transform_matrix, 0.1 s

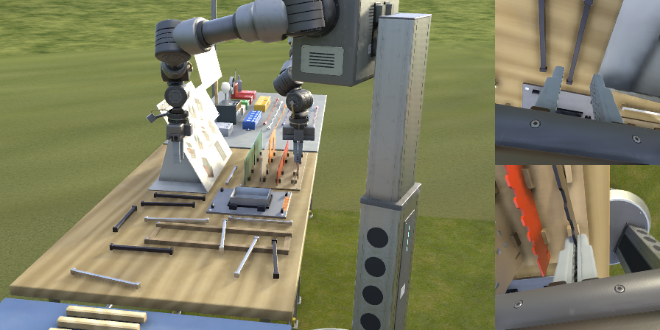R 292 -237 86, 0 0 -100, -89 -45 0, 3. L 557 109 137, 0 0 -100, 36 -93 0, 34. Base. Camera -553 1608 708, 47 -83 -31, -87 -50 1
right matrix: 0.448 -0.894 -0.004 0.292 -0.894 -0.448 0.000 -0.237 -0.002 0.004 -1.000 0.086; gripper: 0.003
left matrix: 0.934 0.358 0.003 0.557 0.358 -0.934 0.003 0.109 0.004 -0.002 -1.000 0.137; gripper: 0.034
base: 0.000 0.000 0.000

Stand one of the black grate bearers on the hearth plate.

right matrix: 0.597 -0.802 -0.005 0.270 -0.802 -0.597 -0.001 -0.195 -0.002 0.004 -1.000 0.106; gripper: 0.000
left matrix: 0.934 0.358 0.003 0.557 0.358 -0.934 0.002 0.110 0.004 -0.001 -1.000 0.137
